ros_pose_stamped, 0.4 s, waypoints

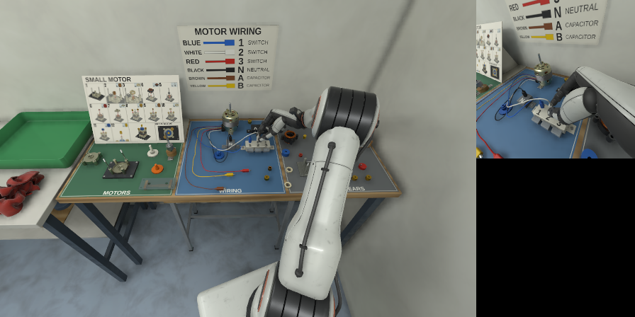R 690 -229 63, 10 64 -76, 99 -12 3, 0, tips 21 51 177, 23 79 179, 9 64 89, -14 61 79, -31 60 72. Base. Camera 17 127 717, 64 -24 -73, -35 -94 0
pose: {position: {x: 0.6904, y: -0.2291, z: 0.0632}, orientation: {x: -0.698, y: -0.626, z: -0.271, w: 0.219}}
gripper: {position: 0.0000}
thumb: {thumb_x: 0.0208, thumb_y: 0.0514, thumb_z: 0.1771}
index: {index_x: 0.0232, index_y: 0.0792, index_z: 0.1790}
middle: {middle_x: 0.0095, middle_y: 0.0642, middle_z: 0.0888}
ring: {ring_x: -0.0142, ring_y: 0.0611, ring_z: 0.0790}
little: {little_x: -0.0314, little_y: 0.0597, little_z: 0.0721}
base: {forward: 0.0000, left: 0.0000, turn_left: 0.000}

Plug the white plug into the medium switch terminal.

pose: {position: {x: 0.6901, y: -0.2291, z: 0.0585}, orientation: {x: -0.698, y: -0.626, z: -0.271, w: 0.219}}
thumb: {thumb_x: 0.0223, thumb_y: 0.0664, thumb_z: 0.1721}
index: {index_x: 0.0252, index_y: 0.0641, index_z: 0.1740}
middle: {middle_x: 0.0095, middle_y: 0.0642, middle_z: 0.0887}
ring: {ring_x: -0.0144, ring_y: 0.0614, ring_z: 0.0784}
little: {little_x: -0.0305, little_y: 0.0591, little_z: 0.0724}
